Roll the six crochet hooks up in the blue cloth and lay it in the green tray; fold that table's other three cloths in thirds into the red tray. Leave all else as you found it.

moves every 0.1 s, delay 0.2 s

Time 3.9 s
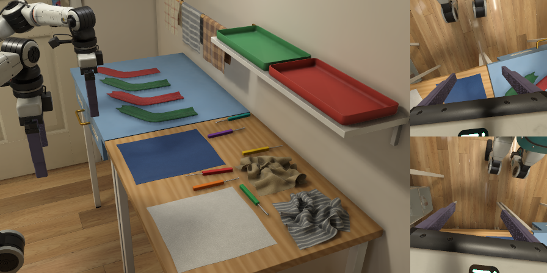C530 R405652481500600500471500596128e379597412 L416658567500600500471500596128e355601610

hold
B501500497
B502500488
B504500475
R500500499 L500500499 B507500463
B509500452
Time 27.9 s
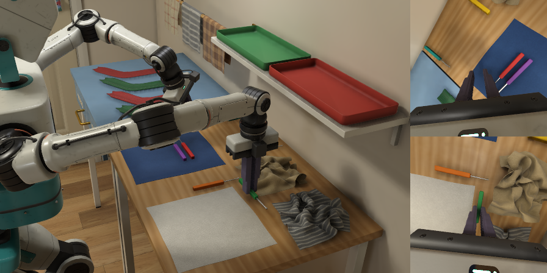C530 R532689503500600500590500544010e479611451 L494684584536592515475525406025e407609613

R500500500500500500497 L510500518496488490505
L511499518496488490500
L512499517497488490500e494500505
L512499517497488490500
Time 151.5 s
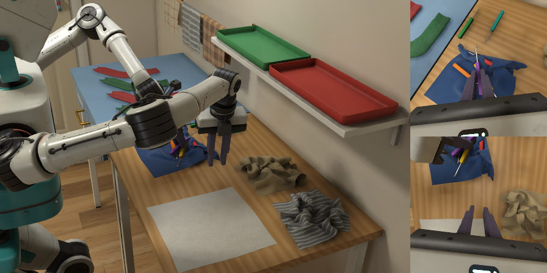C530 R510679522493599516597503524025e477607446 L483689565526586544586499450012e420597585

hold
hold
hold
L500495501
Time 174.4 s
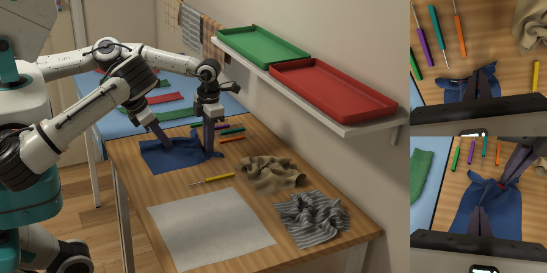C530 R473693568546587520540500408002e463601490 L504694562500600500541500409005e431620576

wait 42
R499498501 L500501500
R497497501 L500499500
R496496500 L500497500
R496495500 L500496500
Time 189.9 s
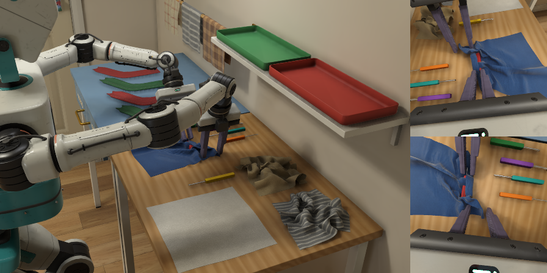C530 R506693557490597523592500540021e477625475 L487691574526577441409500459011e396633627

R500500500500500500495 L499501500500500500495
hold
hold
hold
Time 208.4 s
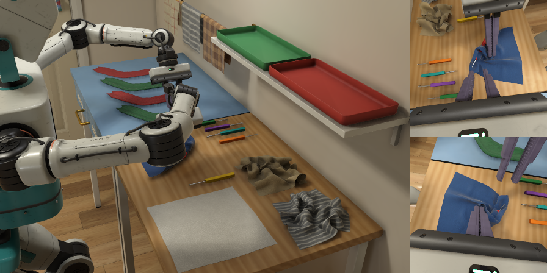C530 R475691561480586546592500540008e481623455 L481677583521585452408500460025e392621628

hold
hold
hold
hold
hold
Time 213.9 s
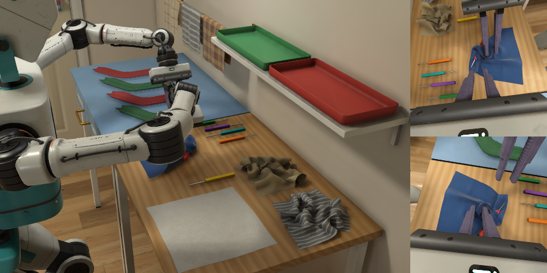C530 R477687559482588543592499540020e481620456 L481677583521585452408500460025e393621628

R511487488495500499503 L500505497503500501500
R516493484493500497500 L501505497503500501500
R521497480491500496500e497489502 L501505497503500501500
R525500476490500496500e497490502 L501505497503500501500
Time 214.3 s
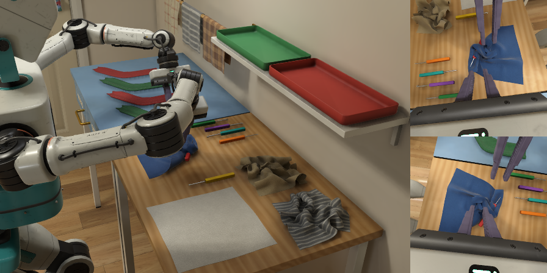C530 R482681554484592537592500540023e480616455 L481679582519588456408500460025e394620626

R526500475490500496503e498493503 L501505497503500501500
R524500478490500496500e498494506 L501504498503500501500
R519500482491500496500e498494507 L500503498503500501500
R510500490494500497500e498495505 L500502499
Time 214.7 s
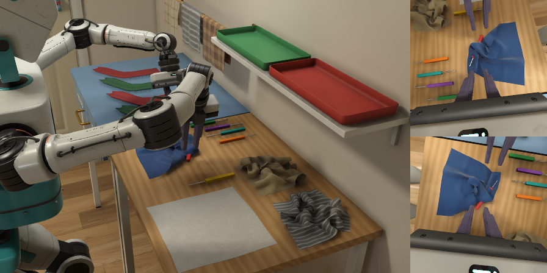C530 R493681543490597523592500540026e479612456 L481682581518590460408500460025e396619625

R503501497
hold
hold
R497502498503506501500 L501503499505500503500
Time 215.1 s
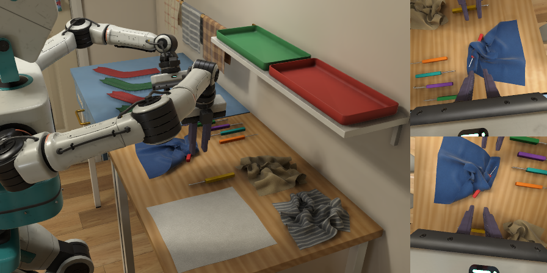C530 R497681540493598516592500540026e478611458 L481682580517591462408500460025e397619625

R493505496507511501497 L502506498510500505500
R491507494508513501500 L503507496512500505500
R489508494508513502500 L503509496512499505500
R489509494507513503500 L502510497512499505500
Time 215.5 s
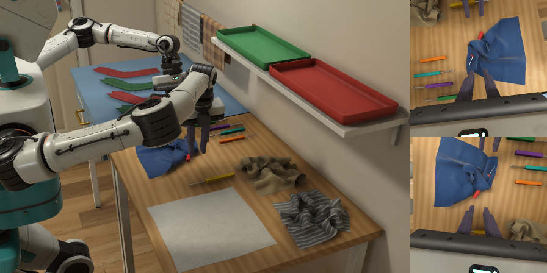C530 R495682539495597523595498530026e479612449 L482684579512595470408500460025e403616620

R491510494507513503500 L503510497511500505500
R493509496505511502500 L502509498509500504500e514494483
R495508498503509500497 L501509499507500502500e510494487
R496508499501508500500 L500509500506500502500e508498490
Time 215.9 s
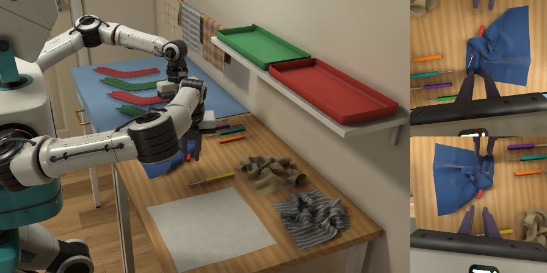C530 R490686536497594534600500510023e478613439 L483688578505599487409499460025e410613612

R497508498501508500500 L500509499505500502500
R498507499502508500500 L501508499505500502500
R497506499502507500500 L501506500505500502500
R498503500501504500500 L500504500
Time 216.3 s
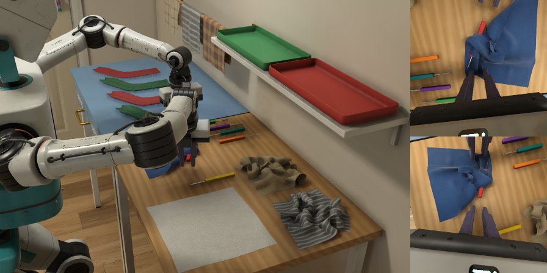C530 R489690535502593537600499497020e478613437 L483692578501600496409500459025e414613607

L500502500501500501500
R500500500 L500500500
hold
hold
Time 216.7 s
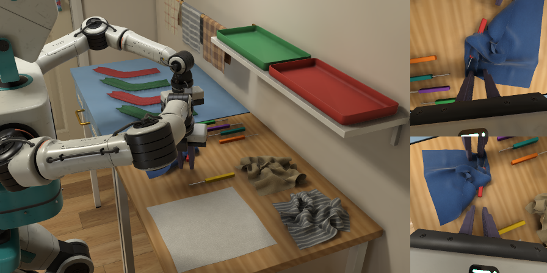C530 R488691535504592538600499492020e478613437 L483694578499600500409499459025e415613606

L500501500
L500502500
L500502500
L500503500
hold
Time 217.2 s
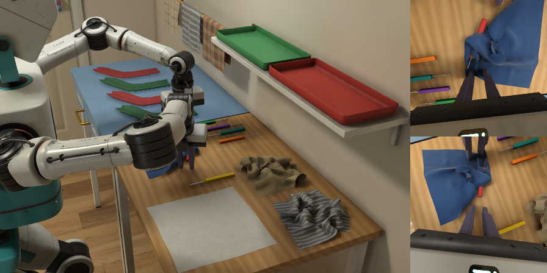C530 R488691535504592538600499492020e478613436 L483694578499600500409499459025e415613606

L500503500500500500497
hold
hold
hold
hold
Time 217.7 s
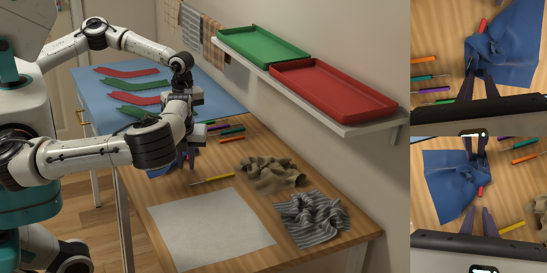C530 R488691535504592538600499492020e478613436 L483694578500600500409500459025e415613606

hold
L499502500500500500497
L499503500
L500503500500500501497
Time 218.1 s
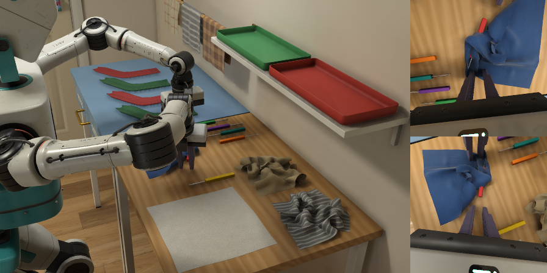C530 R488691535504592538600499492020e478613436 L484694578500600500409500459019e415613606

hold
L499503499500500501497
hold
L499503500500501500497
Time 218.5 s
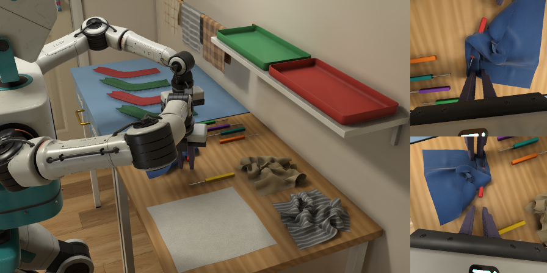C530 R488691535504592538600499492020e478613436 L484694578500600500409500459013e415613606

hold
L499503500500500501497
hold
L499504499500500501497
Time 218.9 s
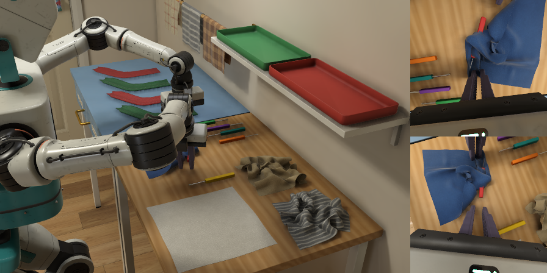C530 R488691535504592538600499492020e478613436 L484694578500600500408500460006e415613606

hold
L499503499
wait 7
L499504499
hold
hold
hold
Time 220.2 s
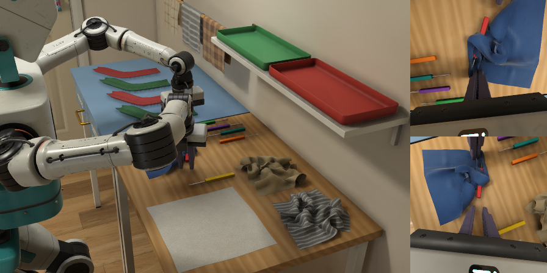C530 R488691535504592538600499492020e478613436 L484694578500600500409500460002e415613606

L499503499
hold
hold
hold
hold
hold
hold
hold
L500504500
hold
L499503499
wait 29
R500501502498499501500 L500503500494500498500
R500502503496498501500 L500502500490500496500
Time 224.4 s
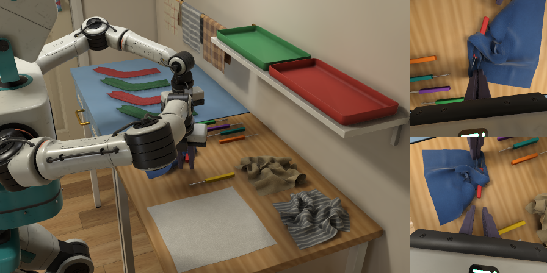C530 R488691535504592538600499492020e478613436 L484694578500600500409500460002e415613606

R500503505496497501500 L499500501488500495500
R500504505496497500500 L499499500488500495500
R500504506496497500500 L500498500488500495500
R501503506496497501500 L500497500488500495500
